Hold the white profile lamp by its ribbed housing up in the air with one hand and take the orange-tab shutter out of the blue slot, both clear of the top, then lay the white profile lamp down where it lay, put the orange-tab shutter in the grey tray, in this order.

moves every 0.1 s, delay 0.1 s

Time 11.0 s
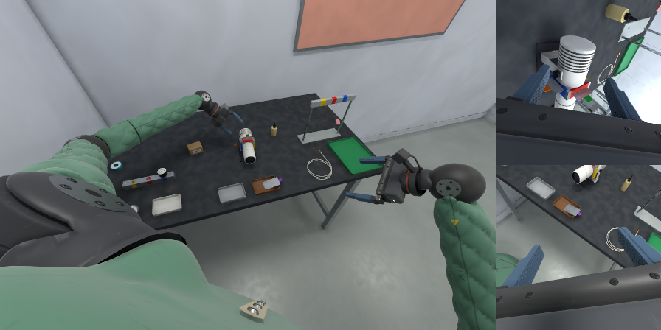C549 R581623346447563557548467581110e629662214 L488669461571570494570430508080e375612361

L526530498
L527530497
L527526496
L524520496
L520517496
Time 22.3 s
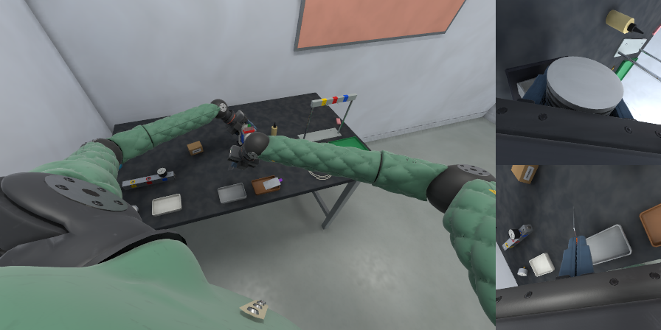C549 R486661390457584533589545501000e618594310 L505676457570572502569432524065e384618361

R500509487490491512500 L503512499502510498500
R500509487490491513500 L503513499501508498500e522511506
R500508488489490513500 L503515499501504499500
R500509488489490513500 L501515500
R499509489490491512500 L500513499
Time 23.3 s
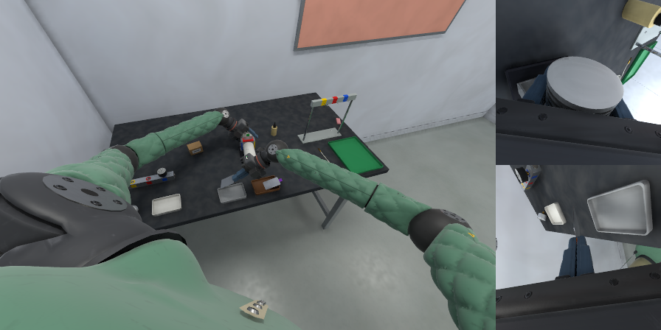C549 R486672380421560485560580502000e615621297 L507690458571570493570429510065e392625362

R499504498498498503500
hold
R501498499 L499500499
hold
hold
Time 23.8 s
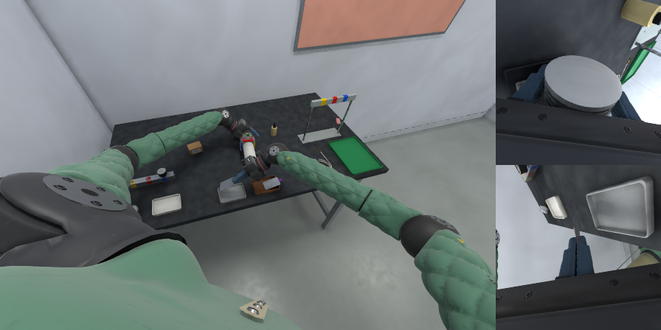C549 R485674380419555480556583501000e612624296 L508689458572569493570429509079e392625362

hold
hold
hold
R500498499
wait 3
R500505498 L490492499
R501511498 L482483500
R501515497500499499500 L475475501
R501515497 L473471500
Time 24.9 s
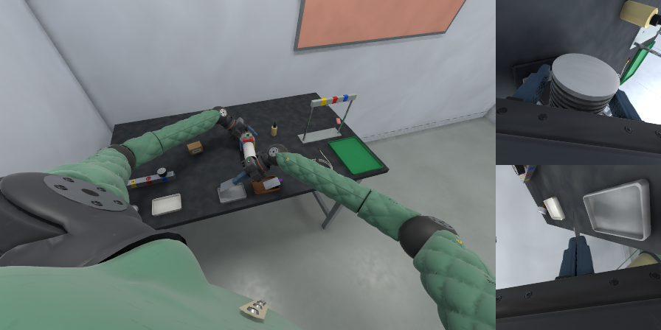C549 R485677380419555480556583501000e611625295 L504686459571570494570429509080e389623362

R501515497 L470468501
R501514497 L471467501
R501512498 L474468501e488483502
R501510499 L479470500
R500507499 L486475500
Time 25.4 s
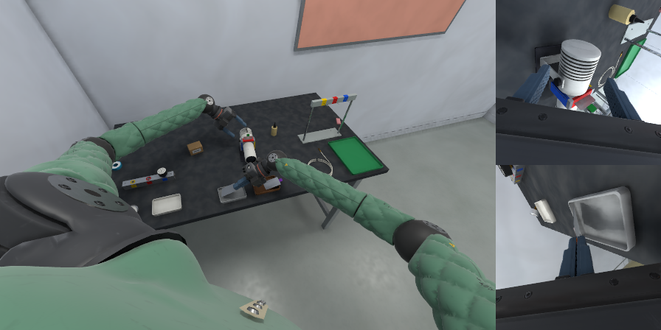C549 R486685379420556479557582501000e609629294 L491672460571570494570429509080e377613360

R500505498500500500540 L491479499
R500502498500500500540 L497487499
R500500499500500500540
R500498499500500500532 L500498498
hold
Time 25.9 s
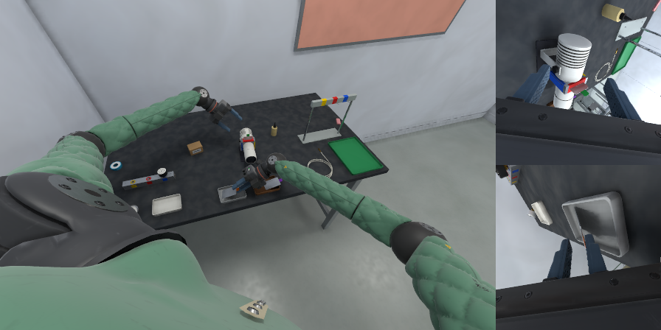C549 R486689379420556479557582501032e608630294 L486663460571570494570429509080e374609360

hold
hold
L500498499
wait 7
R508498500501500500500
R515495502
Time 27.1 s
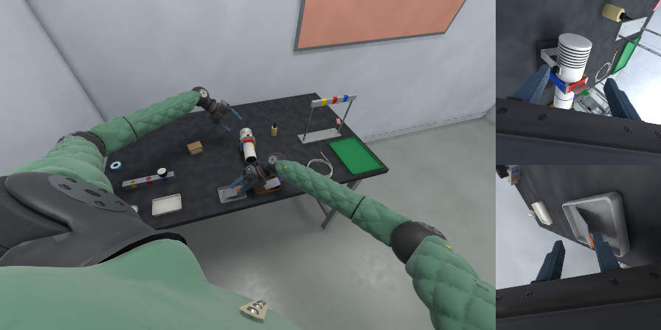C549 R486689379420556479557582501042e608630294 L485663460571570493570429509080e373609360

R520487503
R519477503500500501527
R518467504
R515460503
R513460502
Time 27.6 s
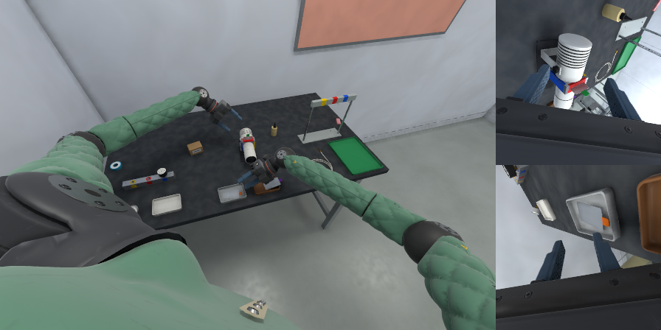C549 R495680381419555479556583502046e615626293 L485663460571570493570429509080e373609360

R511464502
R508471501 L499497499
R507476500
R504486499
hold
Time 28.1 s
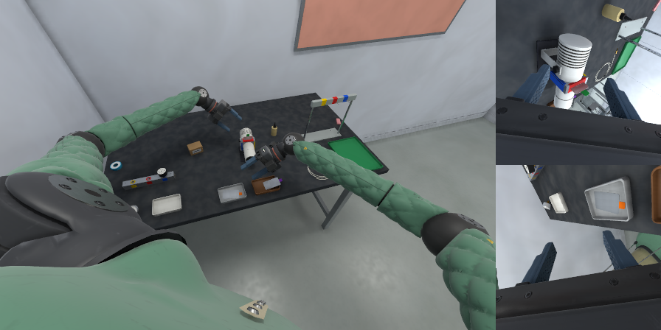C549 R500663383419556479556583502069e622618294 L485663460571570493570429509080e373608360

hold
L500498498
hold
hold
hold
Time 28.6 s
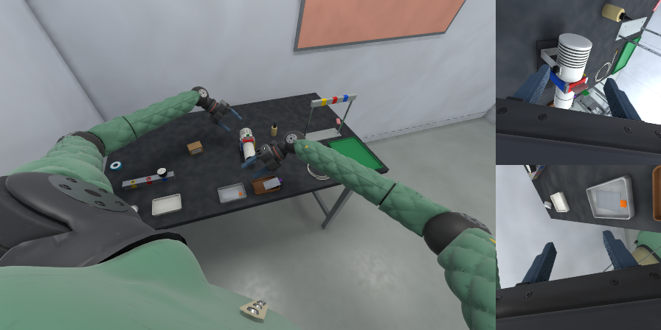C549 R500663383419555479556583502069e622617294 L485663460571570493570429509080e373608360

hold
hold
hold
hold
hold
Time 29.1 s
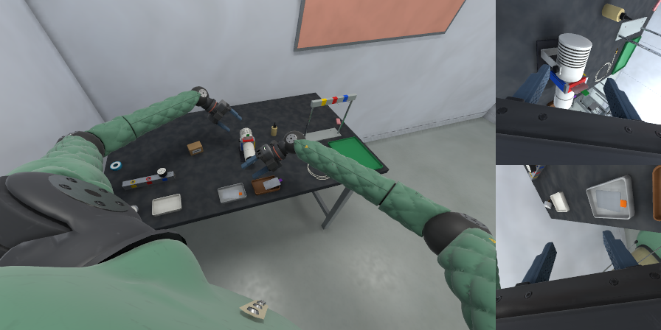C549 R500663383419555479556583502069e622617294 L485663460571570494570429509080e373608360

done
